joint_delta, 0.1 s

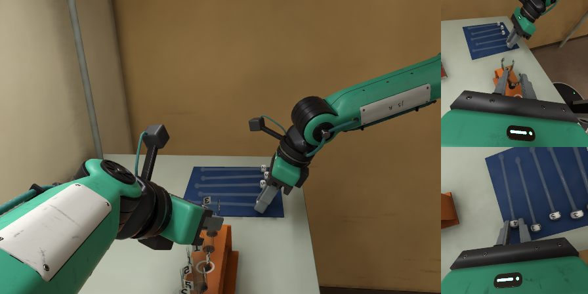R joints 83 8 -103 71 -104 49 -154, 710 94 20, 33 32 -89, 70 -72 0, 19. L joints 86 69 -102 100 138 -39 -70, 605 289 120, 29 -77 -57, -94 -34 -1, 29. Torso joints 619. Camera 189 519 449, 77 -49 -41, -55 -84 -4

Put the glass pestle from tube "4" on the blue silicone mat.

R500500500499501501499510 L500500500500500500500492
